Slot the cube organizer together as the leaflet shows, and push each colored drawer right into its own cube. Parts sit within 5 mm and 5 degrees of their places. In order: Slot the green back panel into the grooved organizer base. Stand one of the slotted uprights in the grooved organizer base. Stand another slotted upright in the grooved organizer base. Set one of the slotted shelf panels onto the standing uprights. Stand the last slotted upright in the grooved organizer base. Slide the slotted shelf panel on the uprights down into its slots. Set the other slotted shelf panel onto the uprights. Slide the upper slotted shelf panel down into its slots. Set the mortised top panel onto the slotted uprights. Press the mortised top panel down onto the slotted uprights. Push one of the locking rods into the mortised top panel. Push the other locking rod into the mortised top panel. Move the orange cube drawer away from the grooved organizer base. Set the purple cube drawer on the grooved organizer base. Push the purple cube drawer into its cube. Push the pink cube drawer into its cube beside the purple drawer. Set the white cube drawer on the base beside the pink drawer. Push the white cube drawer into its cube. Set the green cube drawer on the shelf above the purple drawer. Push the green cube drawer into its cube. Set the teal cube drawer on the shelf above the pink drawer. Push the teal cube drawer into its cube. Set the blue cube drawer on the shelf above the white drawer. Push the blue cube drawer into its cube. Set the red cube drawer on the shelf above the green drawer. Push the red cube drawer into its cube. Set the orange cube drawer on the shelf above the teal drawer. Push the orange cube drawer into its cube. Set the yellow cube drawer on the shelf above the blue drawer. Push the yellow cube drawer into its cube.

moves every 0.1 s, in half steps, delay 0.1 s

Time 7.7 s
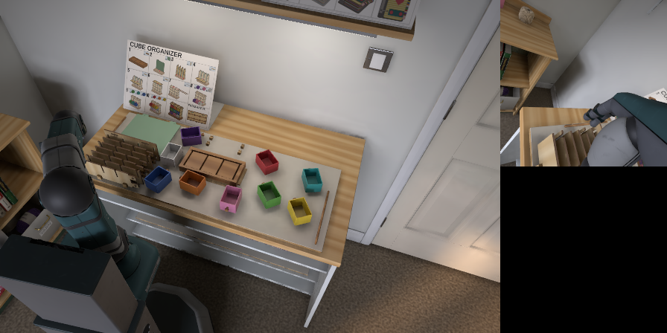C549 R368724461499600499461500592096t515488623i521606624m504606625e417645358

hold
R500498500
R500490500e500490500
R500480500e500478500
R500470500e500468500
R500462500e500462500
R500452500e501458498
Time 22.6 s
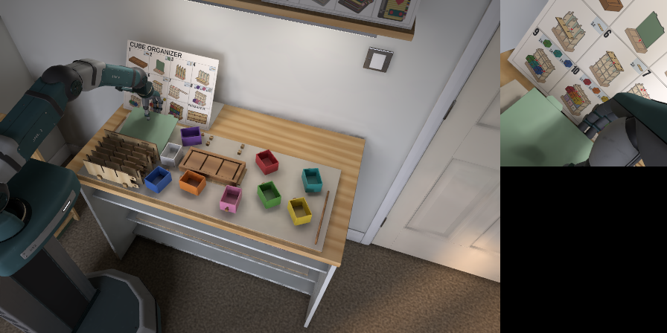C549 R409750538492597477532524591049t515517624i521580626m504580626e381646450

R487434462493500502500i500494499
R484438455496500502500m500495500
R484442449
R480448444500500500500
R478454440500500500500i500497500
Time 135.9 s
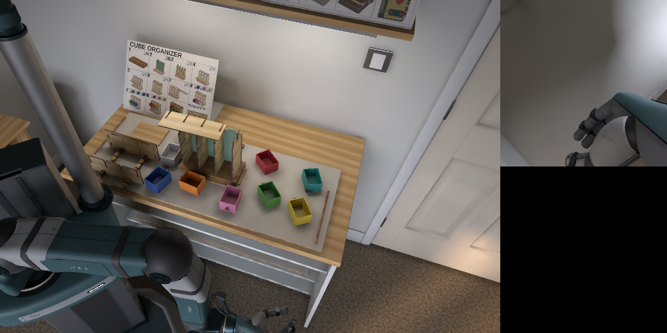C549 R535743332586508550551492414018t515530625i521563625m504563625e470656332

B515500559
R499500502500500500500 B517501566
R500500500 B518501573
B519501577
B520501580
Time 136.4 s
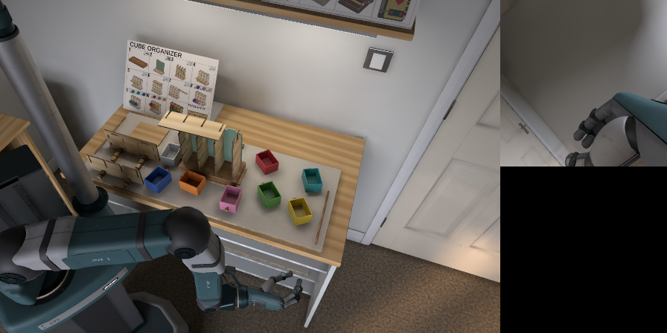C549 R541743362572508569569493428018t515530625i521563625m504563625e478656348

B520501581
R500500500 B520501580
B519501576
B518501572
B516501563
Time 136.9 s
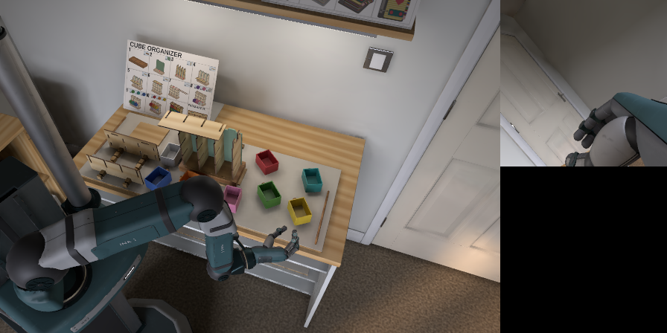C549 R539743397552508585585492448018t515530625i521563625m504563625e482656364

B513501554
R500500497 B511501543
B508500530
B505500518
R501500498
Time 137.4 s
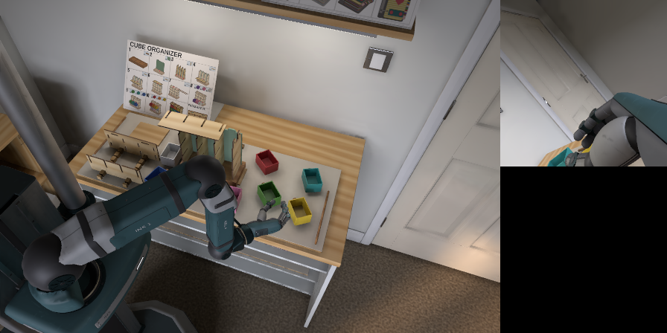C549 R533743420535508593593493465018t515530625i521563625m504563625e482656378

hold
hold
hold
hold
hold
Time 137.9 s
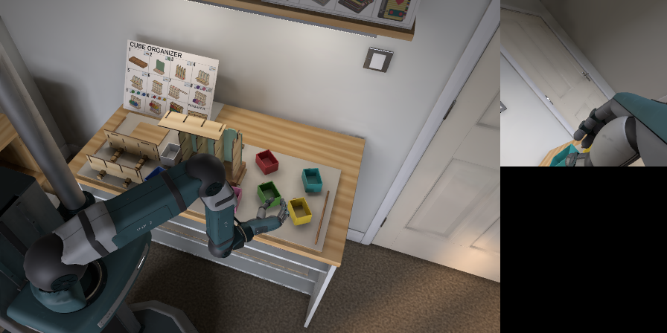C549 R532743421535508593594493466018t515530625i521563625m504563625e482656378

R463482522487492485500
R426466544473486469500
R410456554468482460500
R409456556469482458500
R407458557470482457500
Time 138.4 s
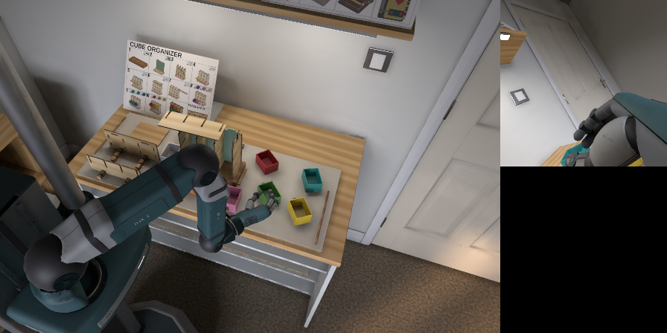C549 R520738428530518594593471476018t515530625i521563625m504563625e477652384

R403458559473482456500
R403458559475482458500
R403458559476482456500
R402458558478484453500
R401458560481484452500
